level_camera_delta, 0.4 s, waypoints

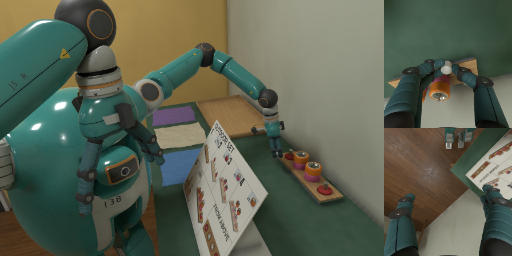R -132 254 362, 1 100 0, 57 -1 82, 126, tips 0 -75 146, 12 74 147, -12 74 147. L 293 593 942, 18 98 -5, 20 1 98, 12, tips 0 14 145, 12 -13 145, -12 -16 147. Base. Camera 667, -4 43 90, 100 9 0

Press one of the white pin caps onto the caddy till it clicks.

R500501500 L524449458500530500488t500490496i500504499m500514495 B500500500
